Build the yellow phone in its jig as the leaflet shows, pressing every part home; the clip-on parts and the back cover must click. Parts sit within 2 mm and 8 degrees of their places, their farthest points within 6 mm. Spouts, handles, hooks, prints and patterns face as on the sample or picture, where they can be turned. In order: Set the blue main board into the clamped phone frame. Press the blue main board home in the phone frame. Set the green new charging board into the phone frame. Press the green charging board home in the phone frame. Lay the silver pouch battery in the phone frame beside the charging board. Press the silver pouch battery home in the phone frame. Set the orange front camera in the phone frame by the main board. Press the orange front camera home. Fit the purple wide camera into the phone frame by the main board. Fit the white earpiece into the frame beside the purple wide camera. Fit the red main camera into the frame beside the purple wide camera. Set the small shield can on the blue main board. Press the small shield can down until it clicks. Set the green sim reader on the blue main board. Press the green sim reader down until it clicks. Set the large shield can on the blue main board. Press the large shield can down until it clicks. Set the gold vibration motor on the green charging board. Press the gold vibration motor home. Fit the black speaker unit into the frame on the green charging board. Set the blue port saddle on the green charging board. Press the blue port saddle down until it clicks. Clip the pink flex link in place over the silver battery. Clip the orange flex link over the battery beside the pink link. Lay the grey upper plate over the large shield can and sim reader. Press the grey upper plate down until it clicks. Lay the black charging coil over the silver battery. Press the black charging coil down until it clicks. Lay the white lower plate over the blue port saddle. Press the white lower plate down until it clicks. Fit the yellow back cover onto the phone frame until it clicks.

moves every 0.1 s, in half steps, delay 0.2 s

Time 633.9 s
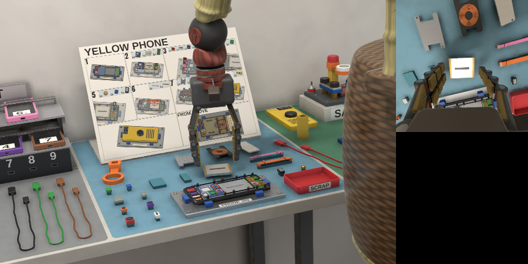C520 R503636592501600500600499508075e535473559

R502510499500500503500
R503514497
R504514499
R503514497
R503512497
hold
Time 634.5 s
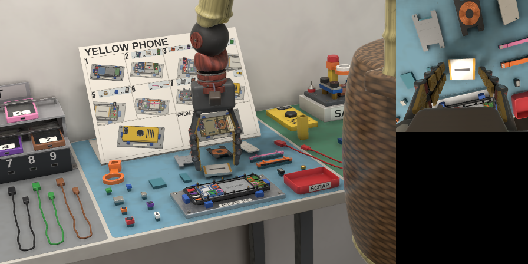C520 R503640592499600500600501508075e535476560

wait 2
R503496500
hold
R503496500500502500483
hold
R502496499500500500500
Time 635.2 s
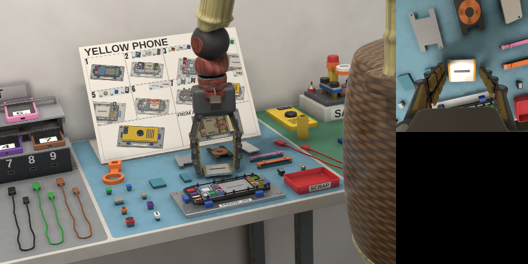C520 R503641592499600500600501508075e534477560

hold
hold
hold
hold
hold
